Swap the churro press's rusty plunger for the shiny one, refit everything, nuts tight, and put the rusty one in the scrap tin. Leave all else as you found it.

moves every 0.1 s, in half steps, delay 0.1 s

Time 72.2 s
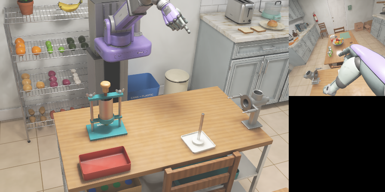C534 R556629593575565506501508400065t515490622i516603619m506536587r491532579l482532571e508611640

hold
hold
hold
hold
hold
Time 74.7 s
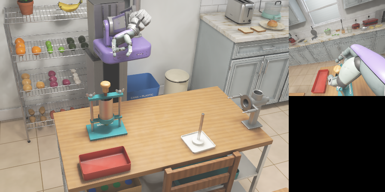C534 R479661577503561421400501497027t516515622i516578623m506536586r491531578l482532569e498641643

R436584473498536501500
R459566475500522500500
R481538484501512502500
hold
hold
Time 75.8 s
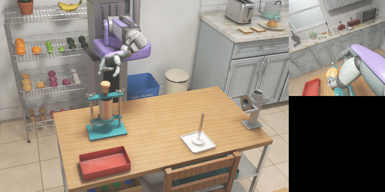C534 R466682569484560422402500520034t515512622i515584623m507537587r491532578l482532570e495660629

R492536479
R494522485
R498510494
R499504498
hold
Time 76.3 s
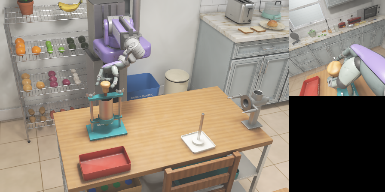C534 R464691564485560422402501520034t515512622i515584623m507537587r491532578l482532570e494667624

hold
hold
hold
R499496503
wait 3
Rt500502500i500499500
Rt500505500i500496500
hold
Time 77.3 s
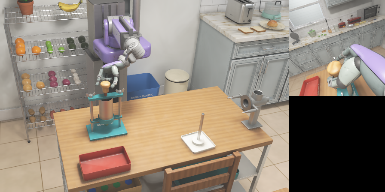C534 R464691564485561422402501520033t515512622i515584623m507537587r491532578l482532570e494667624

Ri500495500
Ri500495500
Ri500494500
Rt500496500
Ri500495500
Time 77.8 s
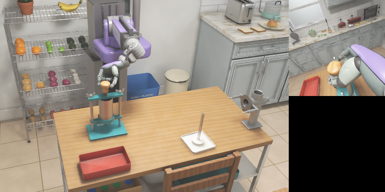C534 R464691564485561422402501520025t515516622i515576623m507537587r491532578l482532570e494667624

Ri500495500
hold
Rt500503500
Rt501511499i501491499m500499497r500499497l501500498
Rt501518497i502485497m500498496r500499496l501499496
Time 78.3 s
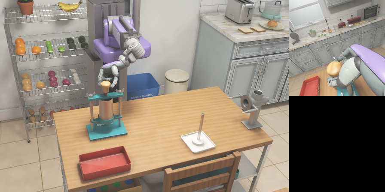C534 R464691564485561422402501520026t515513622i515572623m507537587r491532578l482532570e494667624

Rt501519496i502482496m500498496l502499496
Rt501520496i502480496m500498496r500499496l502499496
Rm500498496r500499496l502500496
Rm500498496r500499496l501499496
Rm500499496r500499496l501499496
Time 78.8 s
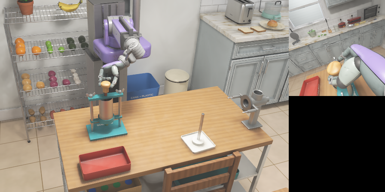C534 R464691564485560422402501520021t515516622i515570623m507534581r492530573l484531564e494667624

Rm500499496r500499496l500499496
Rm500499496r500499496
R498496501m500499496r500499496
R498474501m500499496r500499496l500501498
R499454498
R502452489m500500497r500500496
R508468471
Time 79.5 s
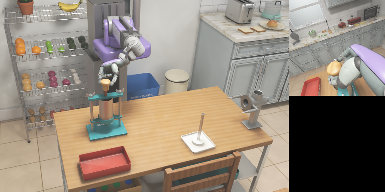C534 R464687564485561422402501520020t515515622i515570623m507532574r492528567l483530558e494663624

R521490437498498501500
R535512406m500501498r500501497
R546534389500496500500
R555552385500496500500
R562570398500496500500
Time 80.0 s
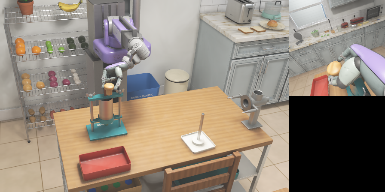C534 R471686547485560422402501519021t515515622i515570623m507533571r492529564l483531557e500662607

R569586416500496500500
R573604449500494500500
R572616481500494500500
R564618523499494498500
R555618550499494498500
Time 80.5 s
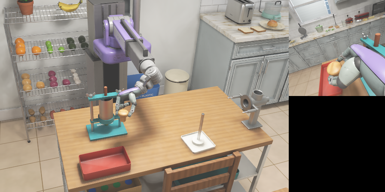C534 R488709529488560421401500515021t515515622i515570623m507533570r492529564l483531557e514681591

R546616570
R536614578502496499500
R525608572
R517602558
R509586535502498499500
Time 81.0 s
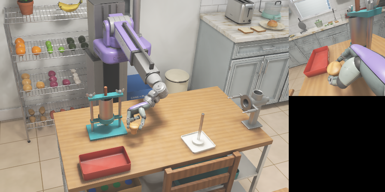C534 R499738544491560421401500512021t515515622i515570623m507533570r492529564l483531557e522706606

R502564516
R498534505
R498512501
hold
hold
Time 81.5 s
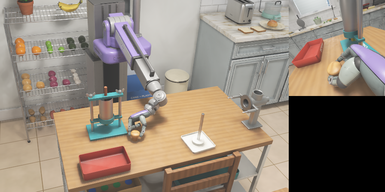C534 R500752549491560421401500511021t515515622i515570623m507533570r492529564l483531557e522717610

R498498501499500498500t501515497i502485497r500500499
Rt500505499i500495499l501500500
Rt500499500i500501500r499500500l500500499
Rr499500500l500500501
Rt500499500r499500500l500500501
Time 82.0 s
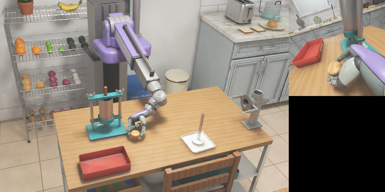C534 R500752549492560421401501511023t515514622i515572623m507533570r492529564l483531556e522717610

Rt500499500i501500500r501500500l500500501
Rt500497500i500502500
Rt500493500i500509500m500500504r500500503l500500502
Rt500492500i500513500m500501506r499499505l500500508
Rt500496500m500502511r499501509l500500506
Rt500500499i500505500l500501509
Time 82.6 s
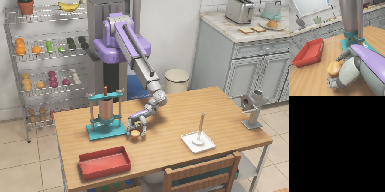C534 R500752549492560421401501511034t515508622i515580623m507533573r492529567l482531559e522717610

Rt500503500m499502508r500502505l500501505
Rt500503500m499502506r500501503
Rr500501503l500501502
Rl500501502
Rt500501500m500500502r500501502l500501504
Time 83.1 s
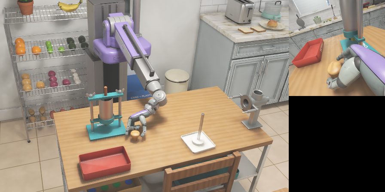C534 R500752549492560421401501511036t515509622i516585623m506536586r492531577l482532568e522717610

hold
R498490501i499498500m500500501
R498466501t500504500i499495500
R497440497501498502500t500507500
R491428482504492505500t500509500i500495500
R479428461507482508500t500507500i500495500
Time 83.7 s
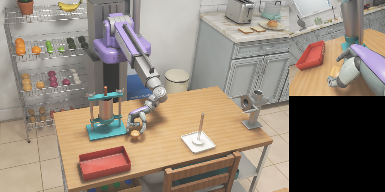C534 R500744548492561421400500510029t515514622i515580623m506536587r492531578l482532570e522712610

R461416438514468514500t500497500i500497500
R446400424520456520500t501505498i501488499m500499498r500499498l501500499
R434388422526446524500t500496500i500498500m500501500r499500500l500500501
R424382430528438528500t500501500
R418378446530432529500t500498500i500503500m500501501l500500501
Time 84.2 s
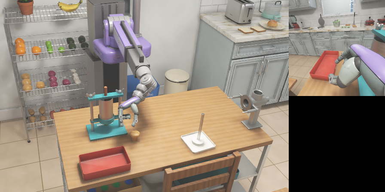C534 R490722532507573433404487476021t515518622i516572623m506536586r491531578l482532570e508693601

R413376467531428531500t501512498i501488499m500499498r500499497l501500499
R409376492534424532500t500502500i500501500m500499500r500500499l501500500
R406382518534424532500t500504500i500497500
R408394545534426532500t499497501i499507500
R411412570531428531500m500501501
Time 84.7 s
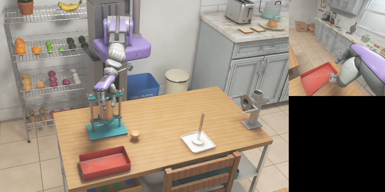C534 R469694529517592465442481421016t516522621i516571623m506536586r491531578l482532570e476661595

R418436595531430531500
R428466609530438527500t500499500
R442504607526446522500
R455538592522458518500
R476562560516470513500
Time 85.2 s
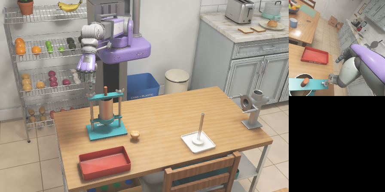C534 R450685553505600494493494400020t515520622i515574623m506537587r491532578l482532570e451644607

R490564531510482509500
R498542511506492504500
hold
hold
hold
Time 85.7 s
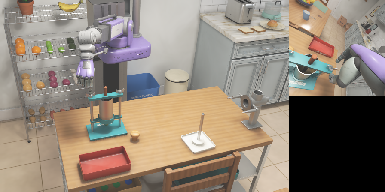C534 R448695559501600500505500400020t515520622i515574623m506537587r491532578l482532570e447651611

R488502526
R478506549
R477522552
R485534529501500502500
R487530494
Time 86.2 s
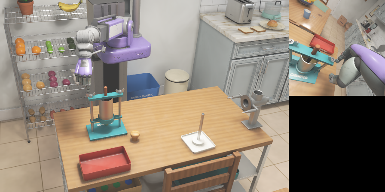C534 R444698567501600500504500400020t515520622i515574623m506537587r491532578l482532570e445653617

R487512466
R505500456
R527498458i500503500
R546498480i500504500
R553498504i500504501
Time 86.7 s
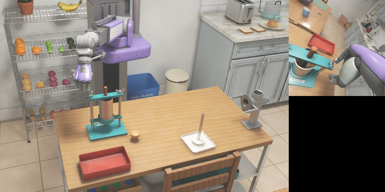C534 R445700560500600501504501400019t515520622i515572622m506537587r491532578l482532570e445655611

R542498531i500504501
R524498547
R496498553i500499500
R473498547i500496500
R453498524i500495500
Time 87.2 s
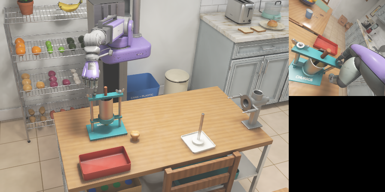C534 R452700566500600500504500400023t515520622i515580623m506537587r491532578l482532570e452656618

R446498499i500494500
R455498472500500500500i499494499
R472500455
R502500448
R528500455i499504500
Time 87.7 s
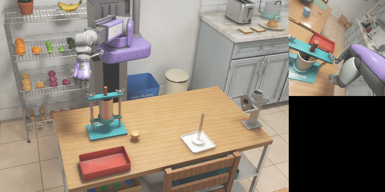C534 R442700564500600500505500400018t515520622i515569622m506537587r491532578l482532570e443655616

R547498476i499506501
R552498502i500507501
R543498529
R526498546i501503500
R499498554
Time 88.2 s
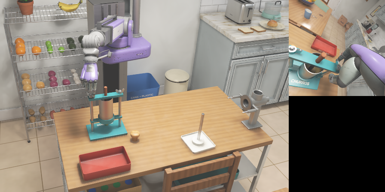C534 R452700562500600500505500400022t515520622i514578623m506537587r491532578l482532570e451655613

R475498548i500498500
R454498526i500495500
R447498501i500494500
R454498475i499494500
R470498456i499497500
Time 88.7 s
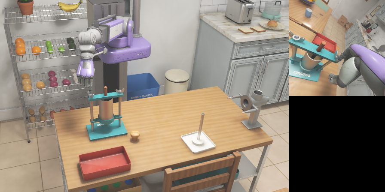C534 R445700568500600500505500400020t515520622i516574623m506537587r491532578l482532570e446655620

R498498449
R524500455i499502500
R544500475i499505500
R552500497i499506500
R546498525i500506500
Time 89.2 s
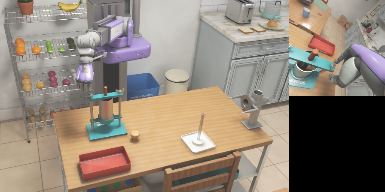C534 R448700559500600500505500400019t515520622i514572623m506537587r491532578l482532570e446655611

R530498544
R501498553
R478498549
R456498530i501496500
R446498505i500494500
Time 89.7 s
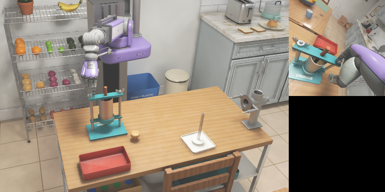C534 R450700569500600500505500400023t515520622i515580623m506537587r491532578l482532570e450655620

R453498477i499494500
R469498456i499497500
R495498448i499500500
R521498454i499502500
R543500473i499504500
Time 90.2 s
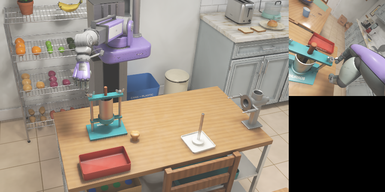C534 R443700562500600500505500400018t515520622i515570623m506537587r491532578l482532570e443655614

R552500495i499505500
R547498523i500505500
R531498542i500503500
R505498552
R480498550
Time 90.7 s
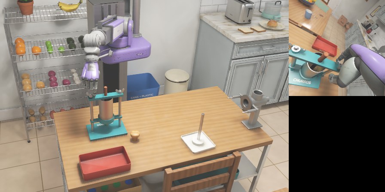C534 R453700564500600500505500400022t515520622i514579623m506537587r491532578l482532570e452655615

R458498531i501496500
R448498509i501495500
R450498480i500494500
R466498460
R492498450
